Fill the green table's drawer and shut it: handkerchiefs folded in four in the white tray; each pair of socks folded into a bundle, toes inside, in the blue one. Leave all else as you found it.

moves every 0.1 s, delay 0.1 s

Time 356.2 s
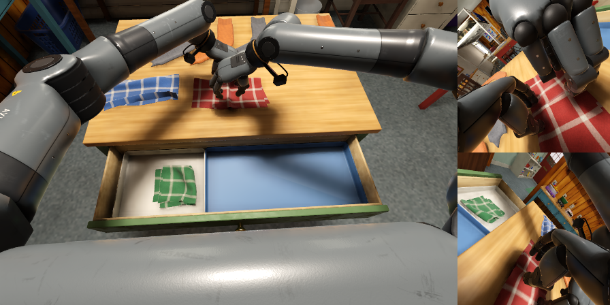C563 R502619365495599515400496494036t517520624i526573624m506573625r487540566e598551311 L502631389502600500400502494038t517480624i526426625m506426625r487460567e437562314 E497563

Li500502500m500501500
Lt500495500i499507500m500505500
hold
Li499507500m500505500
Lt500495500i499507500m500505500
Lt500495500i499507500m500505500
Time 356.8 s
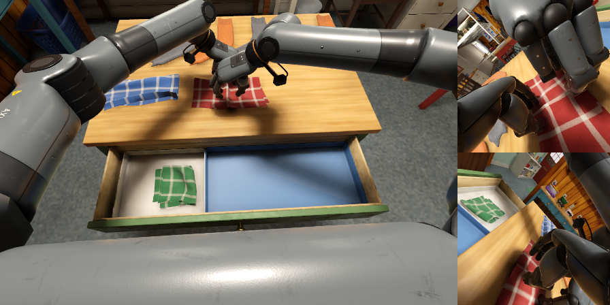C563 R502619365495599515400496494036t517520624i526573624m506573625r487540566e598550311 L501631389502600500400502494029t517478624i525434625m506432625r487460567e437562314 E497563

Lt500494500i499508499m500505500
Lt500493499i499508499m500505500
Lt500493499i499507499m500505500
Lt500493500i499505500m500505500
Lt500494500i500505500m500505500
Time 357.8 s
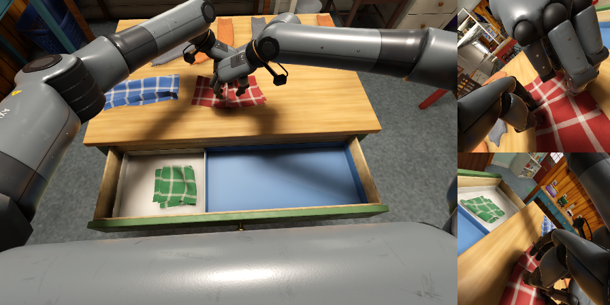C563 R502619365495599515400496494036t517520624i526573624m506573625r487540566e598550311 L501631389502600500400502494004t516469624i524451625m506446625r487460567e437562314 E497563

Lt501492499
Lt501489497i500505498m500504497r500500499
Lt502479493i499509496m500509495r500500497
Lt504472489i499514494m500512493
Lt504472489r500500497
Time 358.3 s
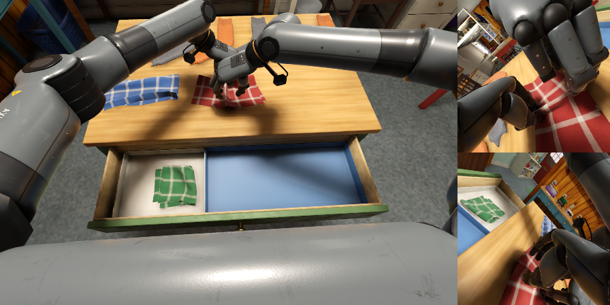C563 R502619365495599515400496494036t517520624i526573624m506573625r487540566e598550311 L502631389502600500400502494000t516466624i524450625m506451625r487460564e437562314 E497563

Lm500512493r500500497
Lr500500497
Lr500500497
Lr500500497
hold
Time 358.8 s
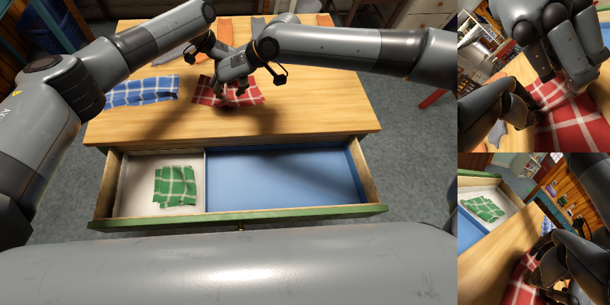C563 R502619365495599515400496494036t517520624i526573624m506573625r487540566e598550311 L502631389503600500400503494000t516465624i524450625m506451624r487460560e437563314 E497563

Lr500499497
hold
L498502500
L498499500r500499499
L499494500
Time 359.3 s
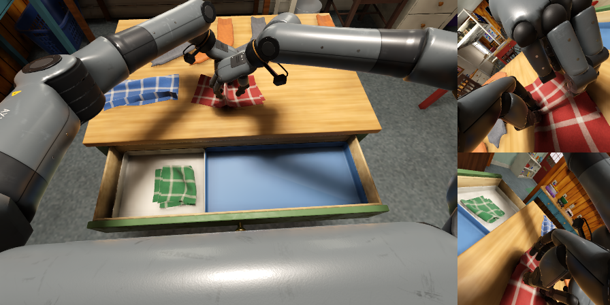C563 R502619365495599515400496494036t517520624i526573624m506573625r487540566e598550311 L502631389503600500400503494000t516465624i524450625m506452624r487458557e436562314 E497563

L500489500500500501500r500499499
L500486499
L501485499t504474490e495491501
L500485500e496489502
L500486500500500501500
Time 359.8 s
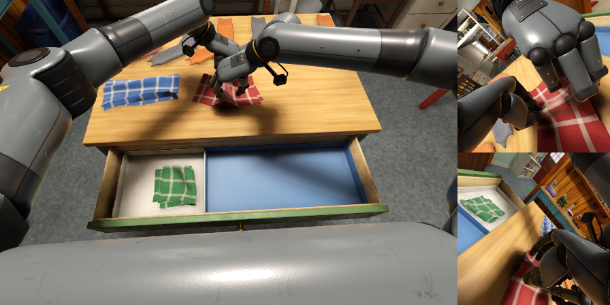C563 R502619365495599515400496494036t517520624i526573624m506573625r487540566e598550311 L502625389502600500400502494000t515465624i524451625m506452624r486457556e434560314 E497563

L500486500
L500487499
L500488500
L500490500499500501500
L500493500
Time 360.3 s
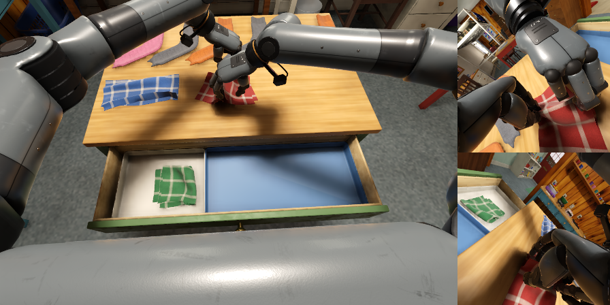C563 R502619365495599515400496494036t517520624i526573624m506573625r487540566e598550311 L501618389501600500400501494000t515465624i524451625m506452624r486457556e432556315 E497563

hold
hold
L500500499
hold
hold
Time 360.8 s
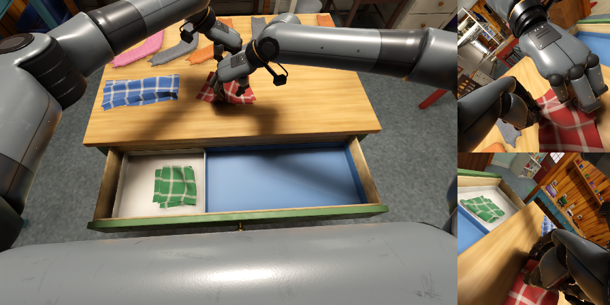C563 R502619365495599515400496494036t517520624i526573624m506573625r487540566e598550310 L501617389500600500400500494000t515465624i524451625m506452624r486457556e433555315 E497563

L500500500
hold
R497500502501502500500
R494500503502505501500
R492501504502506502500
R492501505502507503500
R492501506503508503500
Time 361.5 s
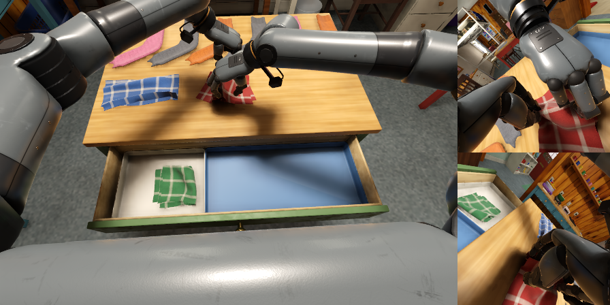C563 R500620366495598517400495499036t517520624i526573624m506573625r487540566e597551311 L501617389500600500400500494000t515465624i524451625m506452624r486457556e433555315 E497563

R492502505503509503500
R494502505503509503500
R495503505503509504500
R496505504503507503500
R498508503502505502500
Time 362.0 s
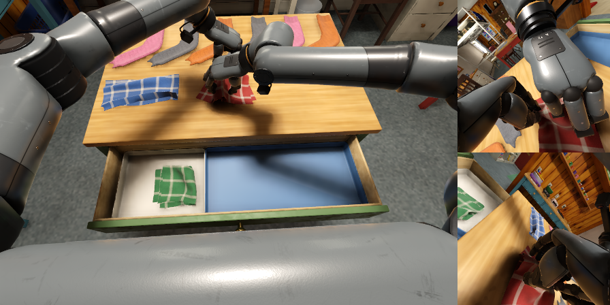C563 R496621369492597523402488516036t517520624i526573624m506573625r487540566e597555310 L501617389500600500400500494000t515465624i524451625m506452624r486457556e433555315 E497563

R499512504
R500517504e496508501
R501518503e496507501
R500516501e497508500
R501511500500501500500e498506500
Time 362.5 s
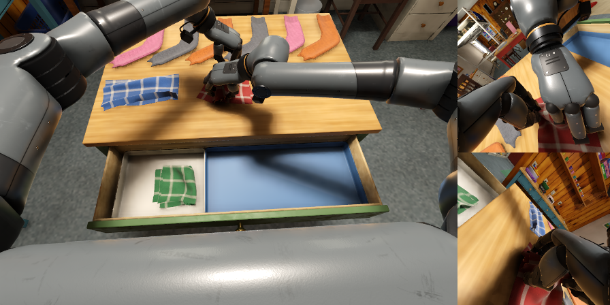C563 R496628371492597525403487519036t517520624i526573624m506573625r487540566e595560310 L501617389500600500400500494000t515465624i524451625m506452624r486457556e433555315 E497563

hold
R501504500500500500500
hold
Rt502499501
Rt501502501i500499501m500498500
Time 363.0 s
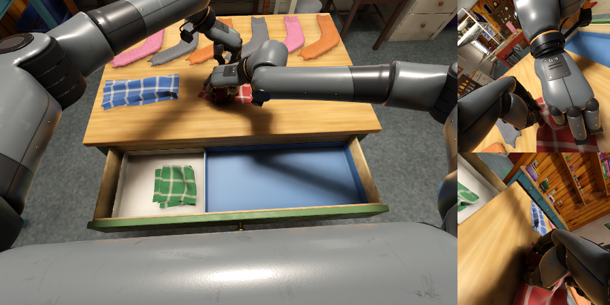C563 R496629372492596525403487519035t516521623i526573624m506573625r487540566e595560311 L501617389500600500400500494000t515465624i524451625m506452624r486457556e433555315 E497563

Rt501505500i500496500m500495500
hold
Rt501506500i499495500m500495500
Ri500496500m500495500
Rt501504500i500496500m500495500
Rt501505500i500495500m500495500
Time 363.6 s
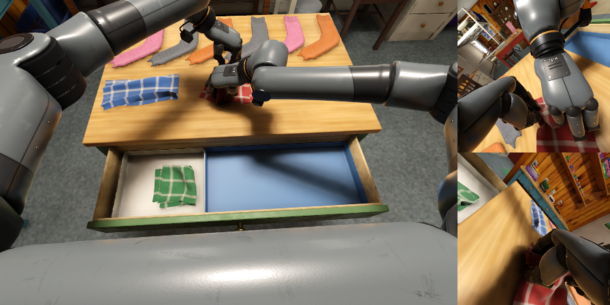C563 R496629372492596525403487519024t516526624i525567625m506566625r487540566e595560311 L501617389500600500400500494000t515465624i524451625m506452624r486457556e432555315 E497563

Rt501505500i500496500m500495500
Rt501505500i500495500m500495500
Rt501506500i500495500m500495500
Rt501506500i500495500m500495500
Rt502506500i500495500m500494500
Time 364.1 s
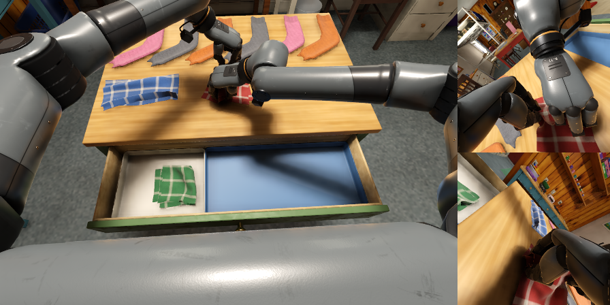C563 R496629372492596525403487519010t515532624i525560625m506558625r487540566e595560310 L501617389500600500400500494000t515465624i524451625m506452624r486457556e432555315 E497563

Rt502506500i499494500m500494500
Rt502507500i499494500m500494500
Rt501507500i499494500m500494500
Rt501508499i499493499m500494499
Rt501506499i500495499m500496498
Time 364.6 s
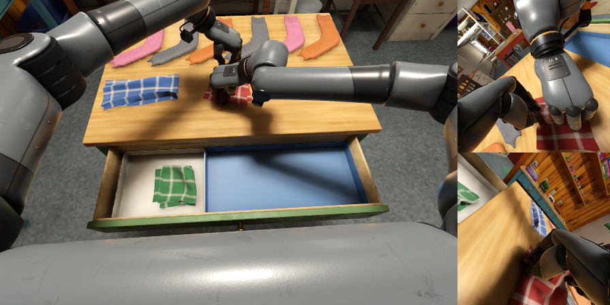C563 R496629372492596525403487519001t516536625i524554626m506553627r487540566e595560310 L501617389500600500400500494000t515464624i524451625m506452624r486457556e433555315 E497563

Rt502515495i499491497m500491495r500500499
Rt503524491i499487495m500487493r500500497
Rt504531487i499484493m500484491
Rt504530488r500500497
Ri499485494r500500497
hold
Rr500500497
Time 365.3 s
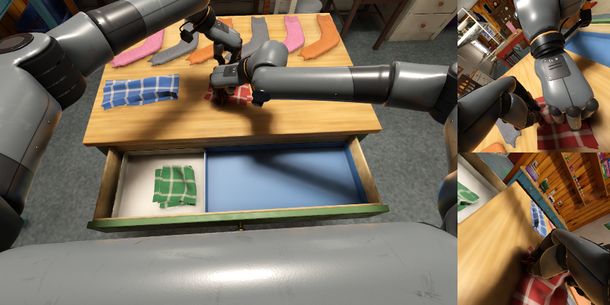C563 R496629372492596525403486519000t515537625i524552625m506552626r487540562e595560310 L501617389500600500400500494000t515465624i524451625m506452624r486457556e433555315 E497563

hold
Rr500501497
hold
Rr500501498
R501501500499499499500r500501498
R502499500499497498500 L499501501
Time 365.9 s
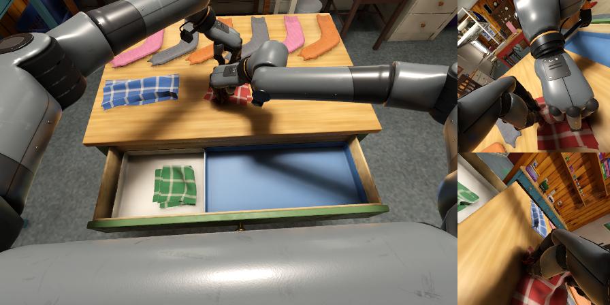C563 R496629371492596525403487519000t515537625i524552625m506552626r487542557e595559311 L501617389500600500400500494000t515465624i524451625m506452624r486457556e433555315 E497563

R503497500499496498500r500501499
R503494499499495498500t504524491i499488495m500487493 L499500500
R503492499499495497500t503517495i499492497m500490495 L499499499
R503490499499494497500 L498498499
R502489499499494497500 L498498500
